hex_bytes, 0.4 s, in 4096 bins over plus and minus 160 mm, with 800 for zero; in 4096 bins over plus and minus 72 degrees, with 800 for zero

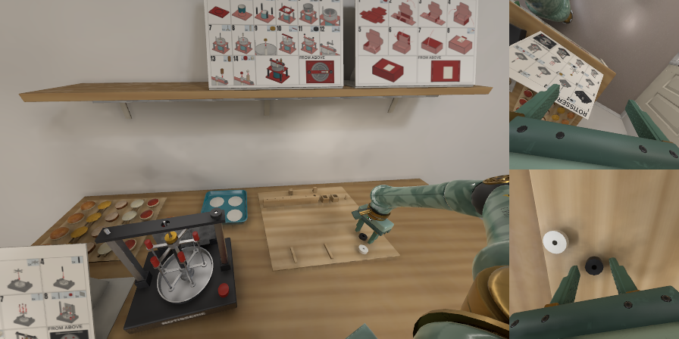R 453 611 435, 0 100 0, -36 0 93, 50. L -722 191 45, 0 100 0, -91 0 -43, 110. Base. Head -25 34. Camera 1543, 0 55 83, 100 0 0

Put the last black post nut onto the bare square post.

8038058828008008008C0800800800800800800000800800800800800
